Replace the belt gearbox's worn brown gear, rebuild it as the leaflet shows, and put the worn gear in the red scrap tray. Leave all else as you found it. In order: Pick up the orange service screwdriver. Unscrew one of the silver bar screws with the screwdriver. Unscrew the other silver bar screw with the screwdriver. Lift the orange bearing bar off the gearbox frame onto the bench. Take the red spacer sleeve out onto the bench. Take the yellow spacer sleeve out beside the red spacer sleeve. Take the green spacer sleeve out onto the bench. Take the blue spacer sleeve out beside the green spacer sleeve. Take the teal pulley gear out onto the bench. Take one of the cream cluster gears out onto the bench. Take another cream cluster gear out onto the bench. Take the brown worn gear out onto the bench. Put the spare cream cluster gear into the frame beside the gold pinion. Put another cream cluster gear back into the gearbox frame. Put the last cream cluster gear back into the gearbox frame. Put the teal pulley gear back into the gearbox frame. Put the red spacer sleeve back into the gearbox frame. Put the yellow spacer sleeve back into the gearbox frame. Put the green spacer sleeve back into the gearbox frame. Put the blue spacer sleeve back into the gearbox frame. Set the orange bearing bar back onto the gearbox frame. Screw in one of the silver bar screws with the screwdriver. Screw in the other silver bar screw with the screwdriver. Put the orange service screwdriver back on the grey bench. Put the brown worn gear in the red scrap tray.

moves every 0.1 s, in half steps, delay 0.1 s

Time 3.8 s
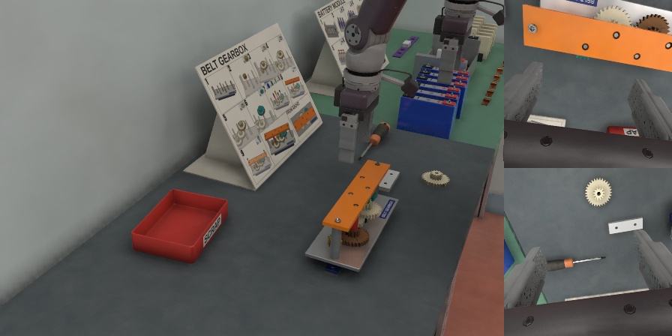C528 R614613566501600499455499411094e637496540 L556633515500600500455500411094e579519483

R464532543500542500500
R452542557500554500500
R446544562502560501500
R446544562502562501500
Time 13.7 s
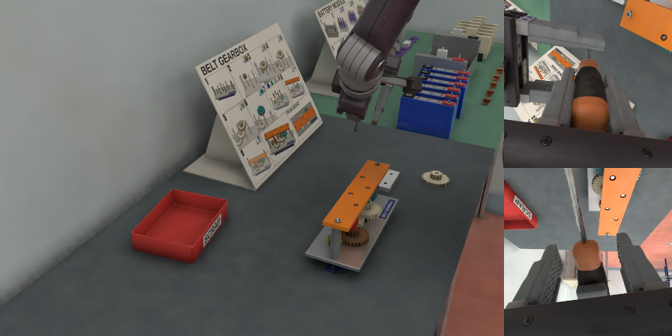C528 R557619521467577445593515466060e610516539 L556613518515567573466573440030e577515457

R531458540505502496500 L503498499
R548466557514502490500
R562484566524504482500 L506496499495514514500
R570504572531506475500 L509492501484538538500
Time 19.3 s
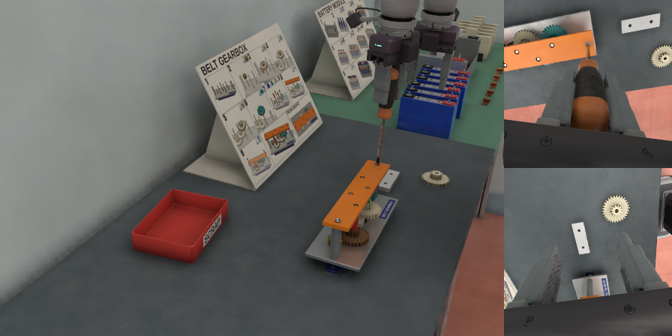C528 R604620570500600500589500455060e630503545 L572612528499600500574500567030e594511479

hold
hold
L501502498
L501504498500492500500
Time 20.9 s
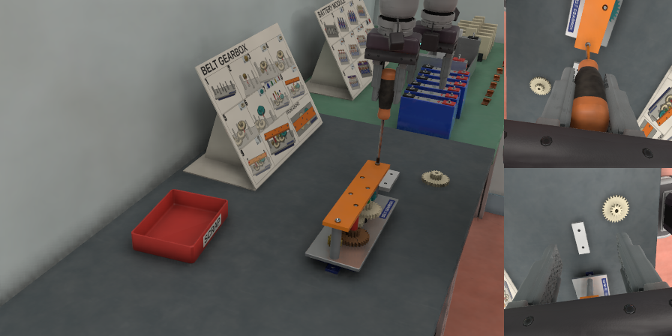C528 R604620570500600500589500455060e630503545 L571612528500600500404500526030e594511479

L501504496502384501500
L499504497500386500500
L499502497500386500500
L501502498502384501500
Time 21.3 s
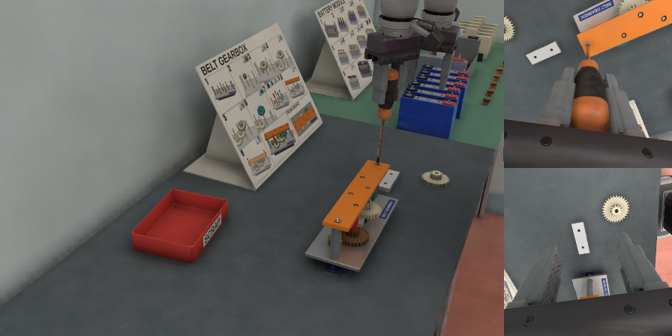C528 R604620570500600500589500455060e630503545 L571612528500600500418500442030e594511479

L502502497502384501500
L501502496502386501500
L499502497502386501500
L499502497500386500500
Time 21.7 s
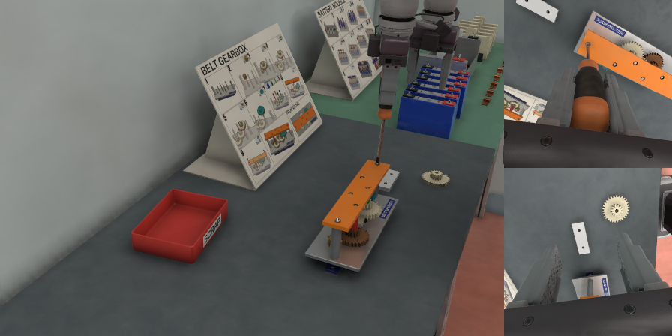C528 R604620570500600500589500455060e630503545 L572612528500600500494500400030e594511479

L499502497500384500500
L501502496502384501500
L501502496502386501500
L502502497502386501500
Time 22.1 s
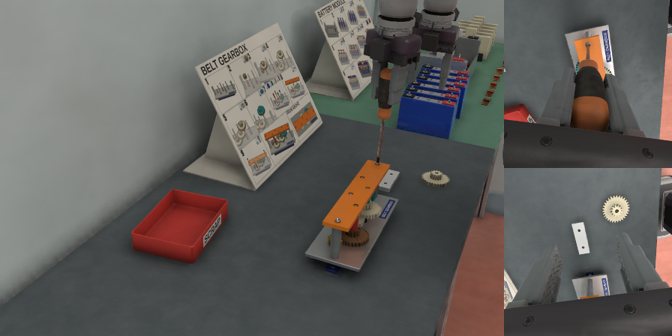C528 R604620570500600500589500455060e630503545 L571612528500600500573500432030e594511479

L501502498500386500500
L501502498500392500500
L499502497500434500500
L501502496500478500500
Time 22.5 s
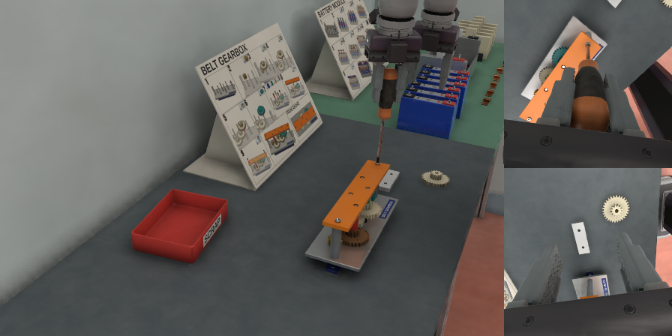C528 R604620570500600500589500455060e630503545 L571612528500600500599500511030e594511479

hold
L502502497
hold
L501496498
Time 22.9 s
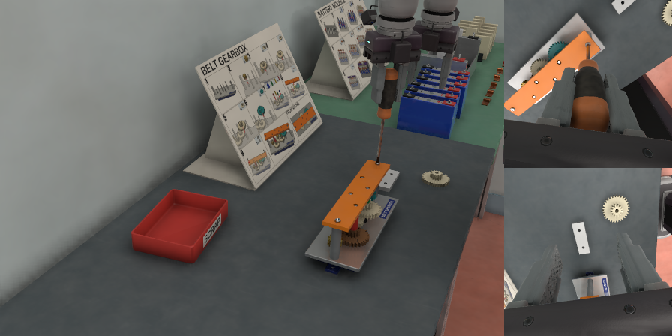C528 R604620570500600500589500455060e630503545 L571612528500600500598500520030e594511479

L501490498500508500500
L502488497500548500500
L503494495502590501500
L502496497502608501500
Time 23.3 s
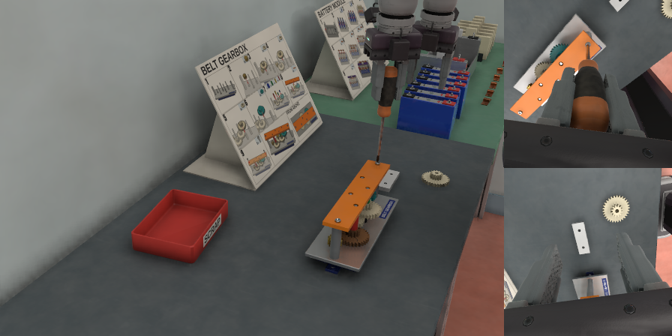C528 R604620570500600500589500455060e630503545 L571611528500600500600500504030e594510479

L501498498500612500500
L499498497498610499500
L501498496500612500500
L501498496501612498500
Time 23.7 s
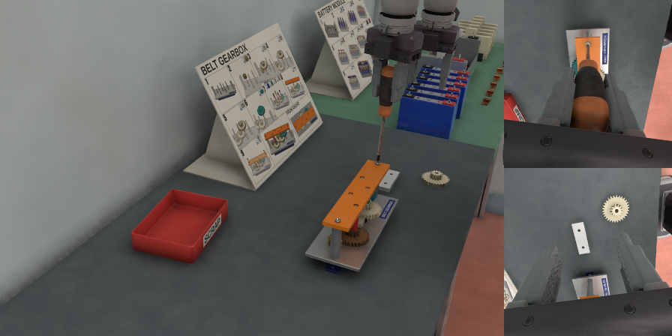C528 R604620570500600500589500455060e630503545 L572611528500600500569500428030e594510479

L502498497500612500500
L502498497500610500500
L501498496500612500500
L499498497500612500500
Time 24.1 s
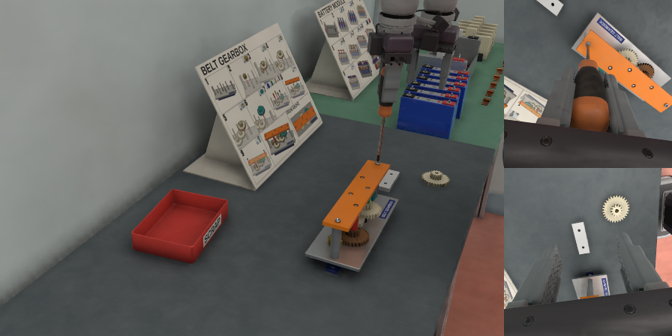C528 R604620570500600500589500455060e630503545 L572611528500600500490500400030e594510478

L499498497500610500500
L499498497500612500500
L501498496500612500500
L501498496500610500500
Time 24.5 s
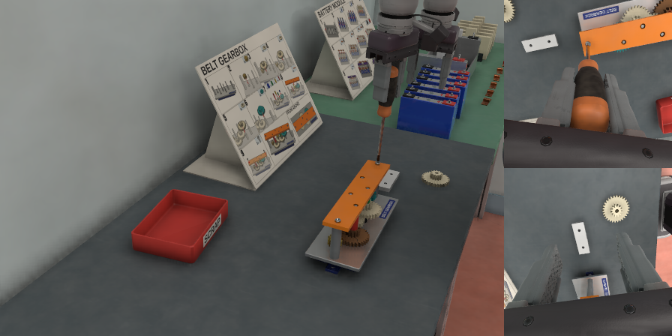C528 R604620570500600500589500455060e630503545 L571611528500600500417500444030e594510478

L501498498500610500500
L501498498500612500500
L501498498500612500500
L499498497502610501500
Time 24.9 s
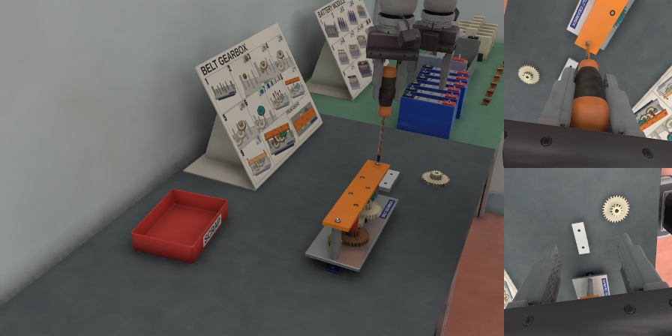C528 R604620570500600500589500455060e630503545 L571611528500600500403501526030e594510479

L499498497502612501500
L502498497500612500500
L501498498500604500500
L501498498502564501500
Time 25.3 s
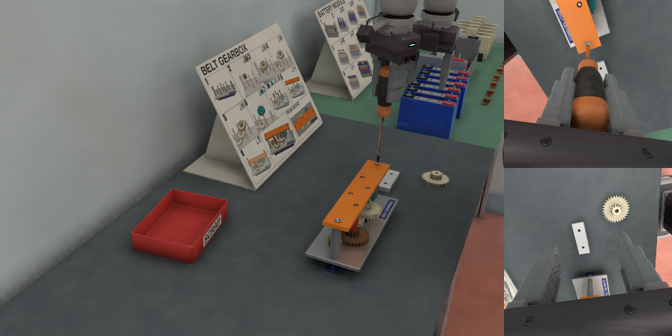C528 R604620570500600500589500455060e630503545 L571611528500600500457500590030e594510479

hold
L501498496500502500500
hold
L501498498500500500500
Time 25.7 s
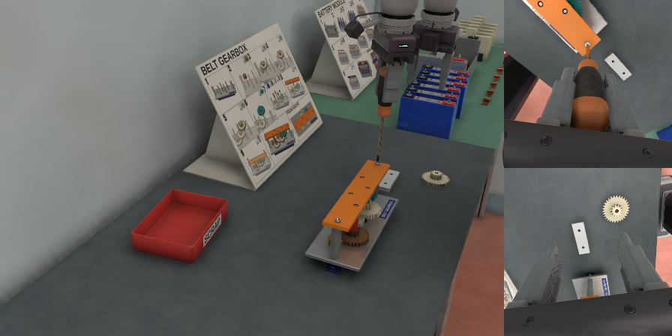C528 R604620570500600500589500455060e630503545 L571611528500600500484500599030e594510478

L501500498
L502500497500502500500
L502504497
L502508497500492500500
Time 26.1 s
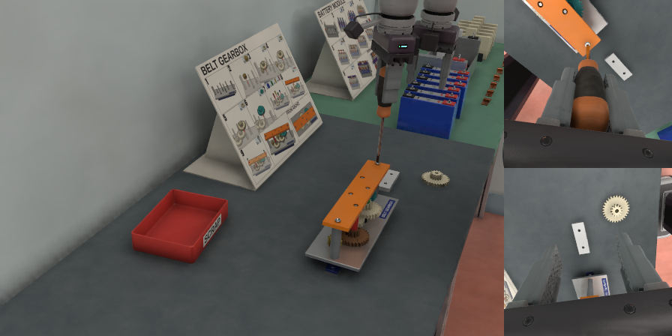C528 R604620570500600500589500455060e630503545 L571611528500600500485500599030e594511479

L501506496500452500500
L501504496500410500500
L501504496500392500500
L501504496500388500500
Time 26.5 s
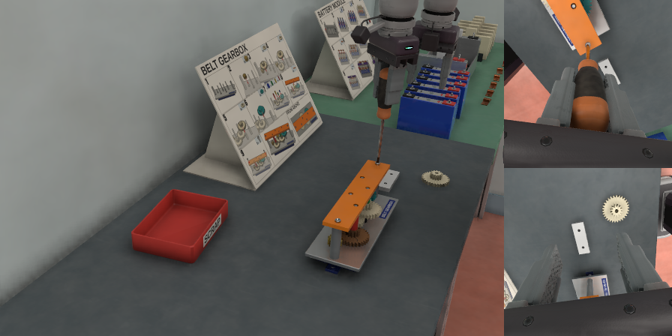C528 R604620570500600500589500455060e630503545 L571612528500600500451500587030e594511479

L502504497500388500500
L502504497500388500500
L499504497500388500500
L499504497500388500500
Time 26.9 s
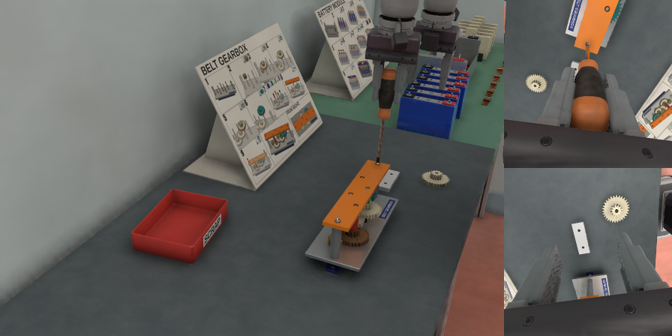C528 R604620570500600500589500455060e630503545 L571612528499600500402499521030e594511479

L501504496500388500500
L501504496500388500500
L501504496500386500500
L502504497500388500500
